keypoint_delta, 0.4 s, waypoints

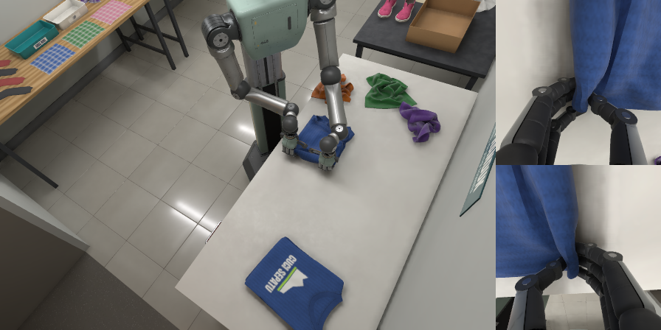R 32 1442 968, 0 100 0, -55 0 -83, 10, tips 0 -24 144, 23 1 145, 0 3 146, -23 0 146. L 210 1446 868, 8 99 13, 53 -15 84, 10, tips 0 18 144, 23 -4 147, 0 -9 147, -23 9 142. Base. Camera 2266, -12 84 53, 99 14 0

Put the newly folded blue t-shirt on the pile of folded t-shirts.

R500496499495500494505500510t500522492i500490495m500488494r500489494 L500498504495502489505498503t500478490i500512494m500515493r500503498 B500500500
